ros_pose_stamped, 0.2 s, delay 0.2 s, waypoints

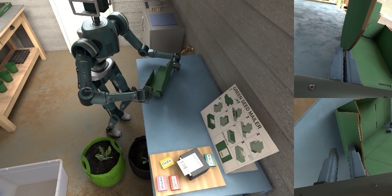R 475 -183 96, -3 71 -71, -2 71 71, 18. L 543 114 57, 1 -99 -16, -100 -1 1, 3. Base. Camera 749 -924 975, -24 61 -76, 93 37 0
right_pose: {position: {x: 0.4752, y: -0.1827, z: 0.0963}, orientation: {x: 0.015, y: -0.924, z: -0.383, w: 0.009}}
right_gripper: {position: 0.0183}
left_pose: {position: {x: 0.5432, y: 0.1141, z: 0.0572}, orientation: {x: 0.545, y: -0.533, z: 0.458, w: 0.457}}
left_gripper: {position: 0.0027}
base: {forward: 0.0000, left: 0.0000, turn_left: 0.000}

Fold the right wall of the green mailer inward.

right_pose: {position: {x: 0.4766, y: -0.1215, z: 0.1013}, orientation: {x: 0.003, y: -0.937, z: -0.347, w: -0.032}}
right_gripper: {position: 0.0563}
left_pose: {position: {x: 0.5430, y: 0.1117, z: 0.0500}, orientation: {x: 0.560, y: -0.548, z: 0.441, w: 0.438}}
left_gripper: {position: 0.0003}
base: {forward: -0.0003, left: 0.0001, turn_left: -0.001}
